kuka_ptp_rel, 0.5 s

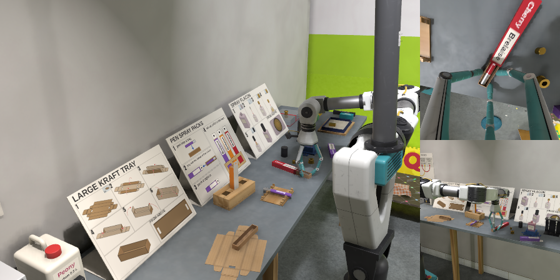R joints 109 86 -114 99 -91 80 -71, 442 -477 816, 0 0 -100, -11 -99 0, 35, tips 0 -26 199, 19 12 199, -20 12 199. Torso joints 286. Base. Camera -246 899 1621, 62 -68 -39, -76 -65 -5

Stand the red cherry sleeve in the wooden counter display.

PTP_REL {A1 -1.64, A2 2.96, A3 2.29, A4 4.90, A5 -3.73, A6 -4.19, A7 29.71}
GRIP(47.7)
SET_thumb({thumb_x 0.0, thumb_y -2.6, thumb_z -0.5})
SET_index({index_x 6.0, index_y 2.5, index_z -0.1})
SET_middle({middle_x -5.5, middle_y 3.8, middle_z 0.6})
